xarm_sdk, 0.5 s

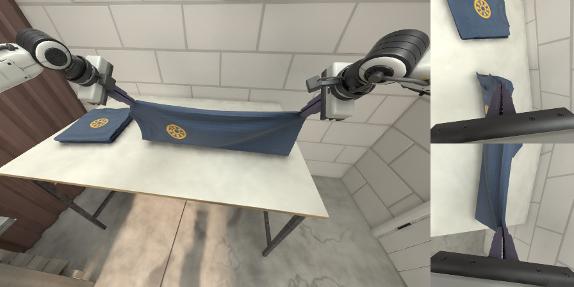R 629 -244 246, 67 -1 -74, 74 -1 67, 4. L 637 405 245, 67 -1 -74, 74 -1 67, 3. Base. Head 7 41. Camera 154 10 489, 75 9 -66, 12 -99 0
right.set_servo_cartesian([628.7, -244.0, 246.1, 137.8, 0.0, 89.2])
right.set_gripper_position(26)
left.set_servo_cartesian([636.7, 405.1, 244.8, 138.1, 0.1, 89.2])
left.set_gripper_position(21)
base.move(0.0, 0.0, 0.0)
head.move(7.0, 41.3)

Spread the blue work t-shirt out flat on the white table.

right.set_servo_cartesian([592.9, -243.2, 207.5, 138.6, 0.1, 89.2])
right.set_gripper_position(8)
left.set_servo_cartesian([601.2, 408.2, 206.7, 138.9, 0.2, 89.2])
left.set_gripper_position(5)
base.move(-0.1, 0.0, 0.0)
head.move(6.9, 41.3)
